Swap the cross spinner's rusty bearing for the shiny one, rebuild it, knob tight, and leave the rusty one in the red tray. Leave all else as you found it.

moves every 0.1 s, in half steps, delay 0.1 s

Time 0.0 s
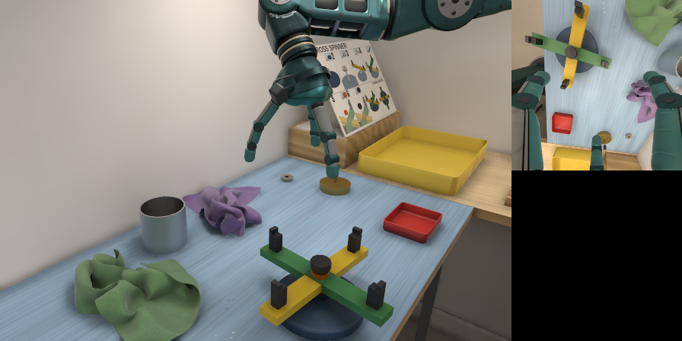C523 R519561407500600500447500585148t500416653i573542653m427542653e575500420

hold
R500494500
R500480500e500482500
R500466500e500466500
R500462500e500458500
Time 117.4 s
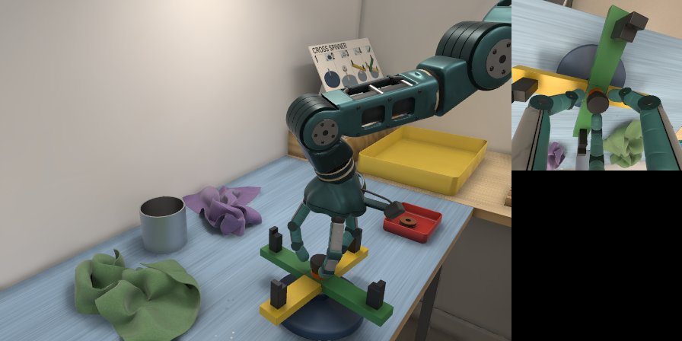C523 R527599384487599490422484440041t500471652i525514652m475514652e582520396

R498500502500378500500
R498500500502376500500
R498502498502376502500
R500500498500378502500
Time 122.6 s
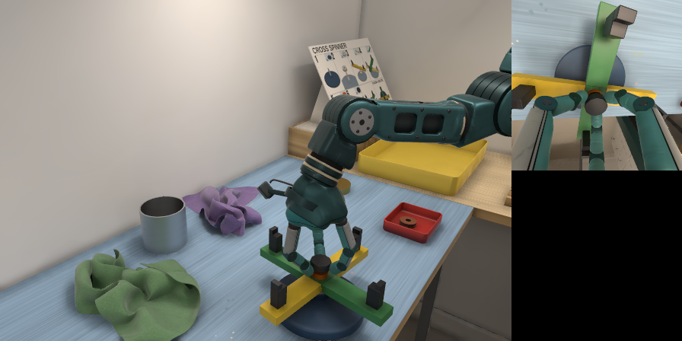C523 R527600383514599507588484544030t500475653i519511652m480512653e599538403

R500496500500476500500t500498500i501501500m498501500
R500498500500444500500t500498500i501501500m498501500
R502498498500406500500t500497500i502501500m497502500
R502500498500386500500i502501499
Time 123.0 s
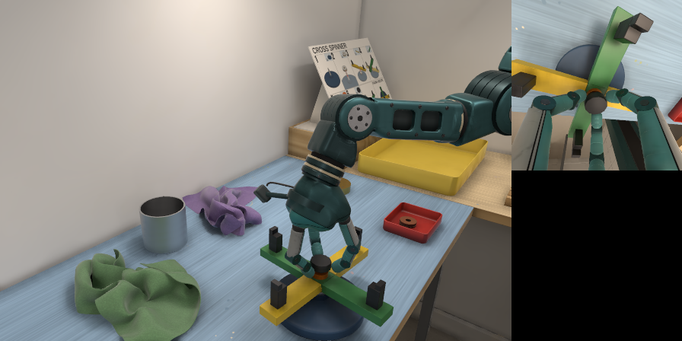C523 R527599383512599511575484564035t500473653i522513652m478513653e598537404

R500500500498384500500
R500500500498382500500
R502500500500382500500m499501500
R502500502500382500500i501501501
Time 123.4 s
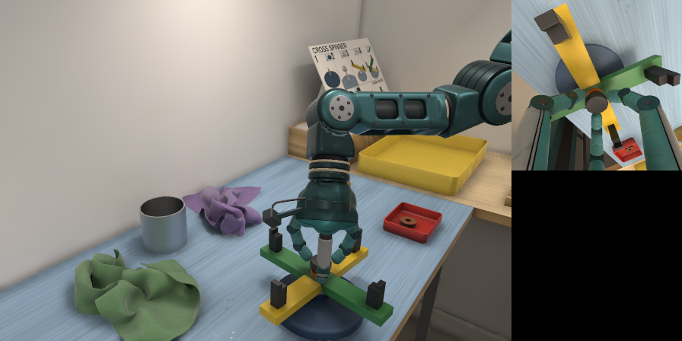C523 R527599383501599516504484599040t500470653i523514651m476514653e592533404

R500498500500382500500
R500498502500382498500
R502500500500384498500
R502500502500384498500
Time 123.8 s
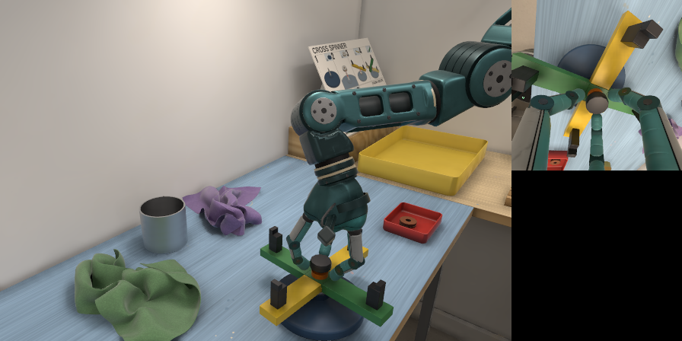C523 R527599384488599511428483567042t500470653i525514652m475515653e585525402

R502500500500382500500i501500500
R500498500500382500500
R500498502500382500500
R498498502500382500500
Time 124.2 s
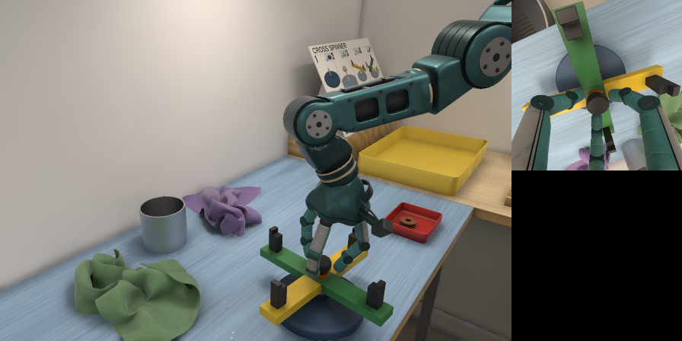C523 R528600384484599498402484490042t500470653i525515652m475515653e580518398

R500500502502384500500
R500500500502384500500
R500500500502382500500
R500500500500382500500
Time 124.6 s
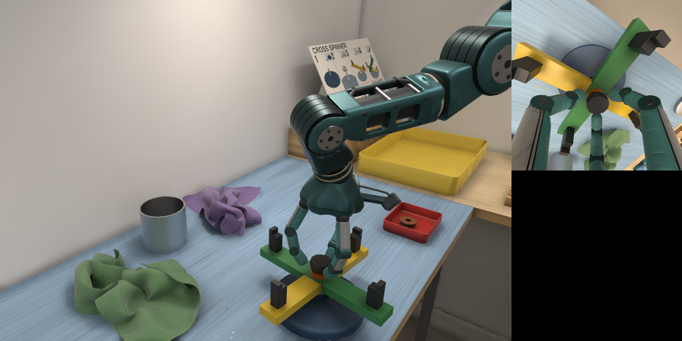C523 R527599384491599487443484420042t500470653i525515652m475515653e583521396

R500500500500382500500
R498500500500382500500
R498500500500382502500
R498500498500384502500
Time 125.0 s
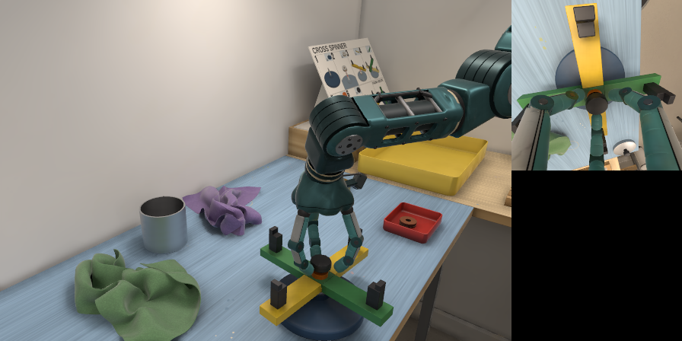C523 R527599384504599484523483404042t500470653i525515652m475515653e591530397

R500500498502392502500
R500500500502430502500
R500500502500472500500
hold
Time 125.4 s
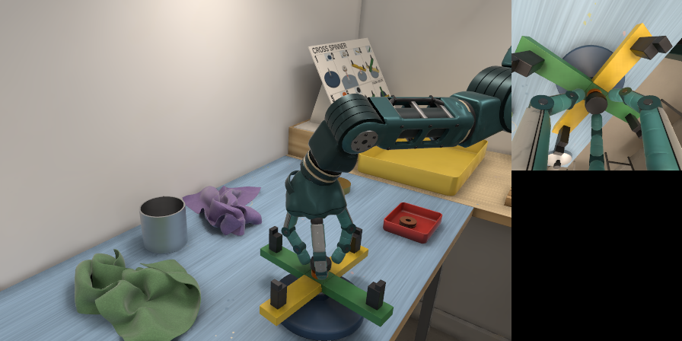C523 R527599383513599491579484441042t500470653i525515652m475515653e597536399

hold
R502502500500508500500t500504500i498499500m503498500
R502502500500514500500t500509500i493496500m508496500
R502502500500518500500t500503499i497498499m503498499
